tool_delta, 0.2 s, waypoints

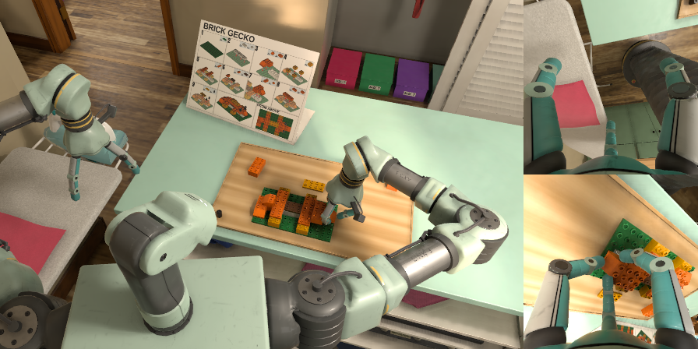R 208 916 647, -13 99 3, -95 -13 27, 31, tips 0 -18 143, 25 9 145, -25 8 145. L -369 735 635, 0 100 0, 100 0 7, 142, tips 0 82 147, 71 -41 147, -71 -41 147. Base. Camera 970, 1 76 65, 100 -2 0

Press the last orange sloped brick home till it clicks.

R499505486500500500505t500493503i500504501m500504501 L500500500 B500500500
